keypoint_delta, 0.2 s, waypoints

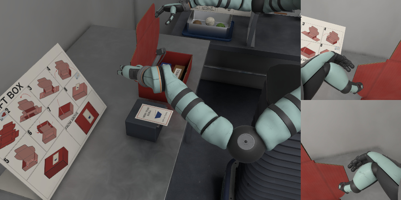R 43 570 1163, -48 49 -73, -84 0 55, 41, tips 13 13 105, 17 66 105, 3 66 106. L -67 570 802, 2 50 86, 100 0 -2, 40, tips 13 -13 104, 18 -65 105, 3 -66 105. Base. Camera 1556, -1 67 75, 100 1 0

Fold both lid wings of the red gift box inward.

R491510486492500506506500497t500504500i500495500m500495500 L498510515493500501509500501t500496500i500505500m500505500 B500500500
